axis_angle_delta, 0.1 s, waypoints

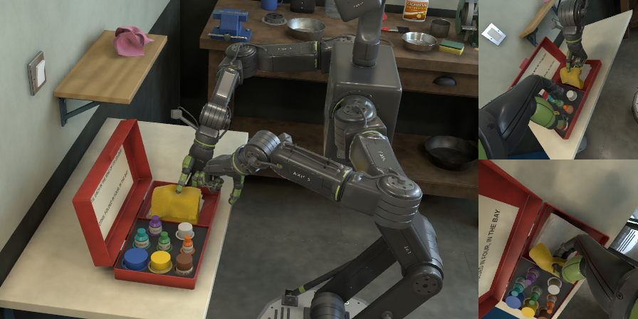R 476 173 930, 30 78 -55, 3 -58 -81, 1, tips 16 42 122, 23 58 125, 6 58 124, -10 43 56, -22 42 51. L 339 338 1054, 8 -6 -100, -78 62 -10, 39, tips 15 -20 125, 23 -74 125, 6 -74 125, -10 -40 66, -22 -40 59. Base. Camera 210 1626 1965, 6 -84 -53, -99 -10 5

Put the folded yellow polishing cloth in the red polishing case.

right position: 0.1 -0.2 -0.3; rotation: -1.00 -0.05 -0.01 1.3; gripper: 0.0; thumb: 0.0 1.0 -0.4; index: -0.1 -0.6 -0.2; middle: 0.0 -0.6 -0.3; ring: 0.0 0.0 0.0; little: 0.0 0.0 0.0
left position: 0.0 0.0 0.0; rotation: 1.00 -0.01 -0.01 0.1; gripper: 4.0; thumb: 0.0 0.0 0.0; index: 0.0 0.1 0.0; middle: 0.0 0.0 0.0; ring: 0.0 0.0 0.0; little: 0.0 0.0 -0.1
base: 0.0 0.0 0.0
